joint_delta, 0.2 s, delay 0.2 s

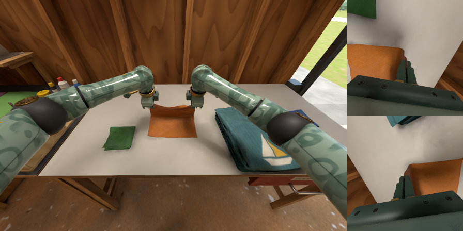R joints 83 15 -67 69 82 -102 -11, 676 -102 915, 39 0 -92, -92 0 -39, 3. L joints 93 18 -85 67 91 -89 -13, 681 113 910, 39 -1 -92, 92 0 39, 2. Torso joints 267. Base. Head 0 43. Camera 179 0 1307, 73 0 -68, 0 -100 0

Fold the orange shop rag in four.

R456567478676449491608497 L491570462673418525620499 B500500500
